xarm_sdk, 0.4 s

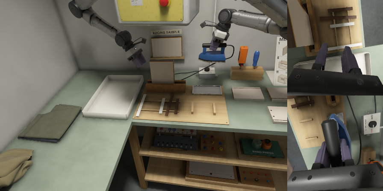R 310 -186 302, -8 34 -94, 98 21 0, 25. L 130 187 256, -4 -56 -83, -100 8 0, 34. Base. Camera -798 -334 778, 70 41 -58, 42 -90 -13
right.set_servo_cartesian([310.2, -186.3, 302.1, -179.9, -20.3, 102.4])
right.set_gripper_position(224)
left.set_servo_cartesian([130.1, 186.9, 255.6, -179.7, -34.2, -95.0])
left.set_gripper_position(307)
base.move(0.0, 0.0, 0.0)

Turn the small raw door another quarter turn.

right.set_servo_cartesian([314.4, -200.5, 299.9, -180.0, -20.1, 102.4])
right.set_gripper_position(0)
left.set_servo_cartesian([130.6, 187.3, 255.5, -179.7, -34.1, -95.0])
base.move(-0.2, 0.0, 0.0)
